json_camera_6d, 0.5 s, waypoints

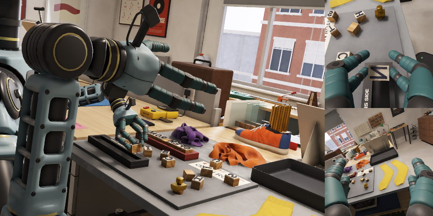R 28 -53 611, 71 9 69, 53 58 -62, 112, tips 19 -66 131, 19 66 131, -19 66 131, -19 -66 131. L -87 114 1256, 43 81 -39, -79 13 -60, 32, tips 19 25 131, 19 -24 131, -19 -26 132, -19 26 131. Base. Camera 458, 13 -97 -19
{"right": {"position": [0.028, -0.053, 0.611], "rotation": [0.453, -0.813, -0.367, 0.533, 0.576, -0.620], "gripper": 0.112, "thumb": [0.019, -0.066, 0.131], "index": [0.019, 0.066, 0.131], "middle": [-0.019, 0.066, 0.131], "ring": [-0.019, -0.066, 0.131]}, "left": {"position": [-0.087, 0.114, 1.256], "rotation": [0.438, -0.565, -0.699, -0.787, 0.134, -0.602], "gripper": 0.032, "thumb": [0.019, 0.025, 0.131], "index": [0.019, -0.024, 0.131], "middle": [-0.019, -0.026, 0.132], "ring": [-0.019, 0.026, 0.131]}, "base": [0.000, 0.000, 0.000]}

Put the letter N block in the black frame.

{"right": {"position": [0.028, -0.053, 0.611], "rotation": [0.452, -0.813, -0.367, 0.533, 0.576, -0.620], "gripper": 0.112, "thumb": [0.019, -0.066, 0.131], "index": [0.019, 0.066, 0.131], "middle": [-0.019, 0.066, 0.131], "ring": [-0.019, -0.066, 0.131]}, "left": {"position": [-0.088, 0.132, 1.255], "rotation": [0.451, -0.544, -0.707, -0.784, 0.137, -0.605], "gripper": 0.033, "thumb": [0.019, 0.025, 0.131], "index": [0.019, -0.024, 0.131], "middle": [-0.019, -0.016, 0.129], "ring": [-0.019, 0.016, 0.129]}, "base": [0.000, 0.000, 0.000]}
